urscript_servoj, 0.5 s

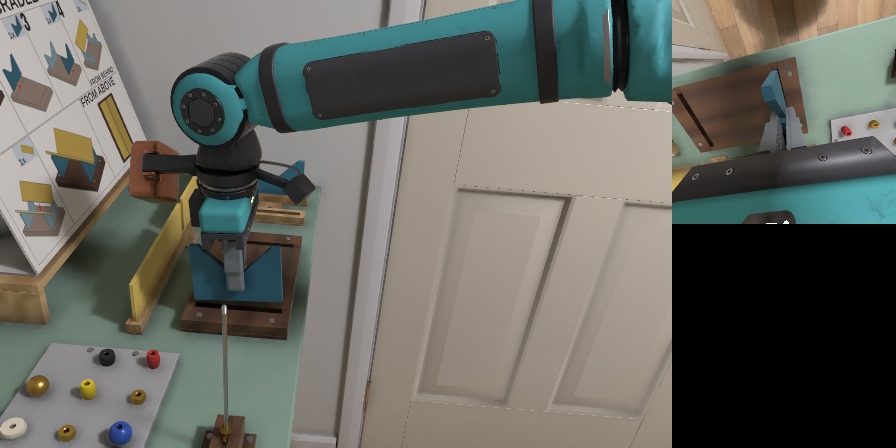R joints 22 10 97 -1 76 -16, 687 -261 868, -6 1 -100, 11 99 0, 7. Camera 645 333 1283, -11 -87 -49, -99 8 8
servoj([0.3895, 0.1818, 1.6946, -0.0160, 1.3210, -0.2742])
rq_move(238)

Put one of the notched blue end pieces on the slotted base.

servoj([0.3896, 0.1845, 1.7043, -0.0164, 1.3077, -0.2744])
rq_move(255)
